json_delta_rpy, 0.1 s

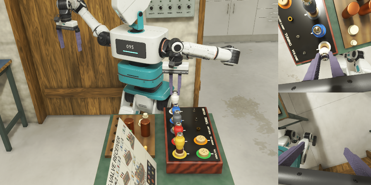R 254 -359 1146, 0 0 -100, 0 -100 0, 128. L 254 329 998, 0 0 -100, 32 -95 0, 27. Base. Camera 1426 815 1724, -74 -45 -50, -49 87 -5

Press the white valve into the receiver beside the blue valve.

{"left": {"position": {"x": 0.6, "y": 0.0, "z": -1.7}, "grip": 0.00}}
